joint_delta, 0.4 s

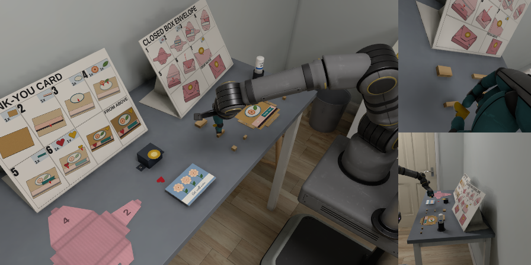R joints -71 26 -34 91 -24 68 98, 448 232 112, 0 1 -100, 67 -75 -1, 9, tips 15 24 91, 15 53 92, 6 38 53. Torso joints 462. Base. Camera 46 822 765, 45 -57 -69, -78 -62 0

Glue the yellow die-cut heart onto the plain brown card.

R571514439515546573602491t500507497i501492496m500500500 B500500500
